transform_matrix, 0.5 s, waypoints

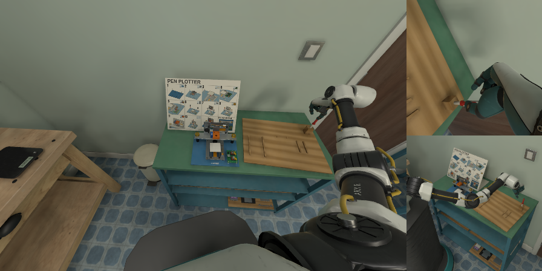R 466 -738 168, 0 -33 -94, 100 1 0, 14, tips 15 26 124, 15 67 126, 6 43 74, -10 40 66, -21 39 60. Base. Head -15 48. Camera 81 -28 655, 62 -17 -76, -26 -97 0
matrix: -0.005 1.000 0.002 0.466 0.943 0.006 -0.333 -0.738 -0.333 0.000 -0.943 0.168; gripper: 0.014; thumb: 0.015 0.026 0.124; index: 0.015 0.067 0.126; middle: 0.006 0.043 0.074; ring: -0.010 0.040 0.066; little: -0.021 0.039 0.060
base: 0.000 0.000 0.000
head: -0.260 0.837

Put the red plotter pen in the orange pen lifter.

middle: 0.006 0.044 0.074; ring: -0.010 0.040 0.067; little: -0.021 0.039 0.059
base: -0.008 -0.055 0.021
